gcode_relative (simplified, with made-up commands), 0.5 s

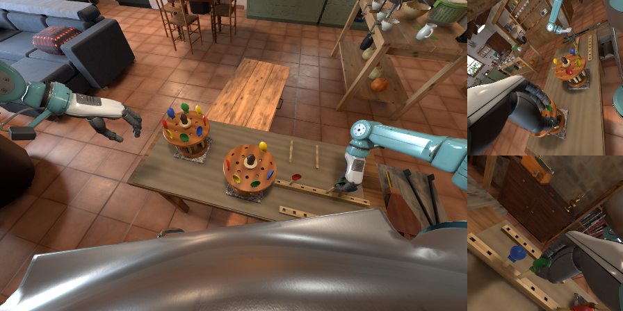R 279 -466 170, 0 0 -100, -93 36 0, 6, tips 15 37 124, 21 58 125, 4 59 125. L 408 249 425, 0 0 -100, -39 92 0, 28, tips 15 -25 125, 22 -68 126, 4 -68 125. Base. Camera 87 -9 782, 52 -7 -85, -13 -99 0

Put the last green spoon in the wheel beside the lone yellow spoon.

T1 G91 G1 X17.8 Y21.3 Z36.2 A-0.2 B0.3 C-15.3 S0.0
T1 M100 (thumb) -0.9 -0.2 0.4
T2 G91 G1 X0.0 Y0.0 Z0.0 A0.0 B0.0 C0.0 S28.1
